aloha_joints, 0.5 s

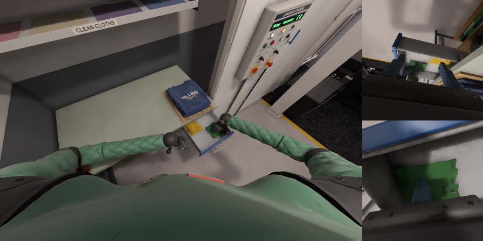R joints 24 48 -61 93 46 -67 11, 608 -328 707, 2 1 -100, -53 85 0, 0. L joints 26 38 -79 123 20 -62 24, 443 -31 856, 26 -43 -87, 85 53 0, 80. Torso joints 921. Base. Head 0 58. Camera 128 -2 1665, 52 0 -85, 0 -100 0
[0.452, 0.663, -1.374, 2.145, 0.353, -1.083, 0.427, 0.73, 0.419, 0.830, -1.069, 1.629, 0.804, -1.176, 0.196, 0.00, 0.921, 0.000, 0.000, 0.000, -0.002, 1.013]

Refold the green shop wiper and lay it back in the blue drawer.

[0.453, 0.663, -1.374, 2.144, 0.355, -1.083, 0.426, 0.73, 0.446, 0.774, -1.053, 1.570, 0.795, -1.130, 0.172, 0.03, 0.920, 0.000, 0.000, 0.000, -0.003, 1.010]
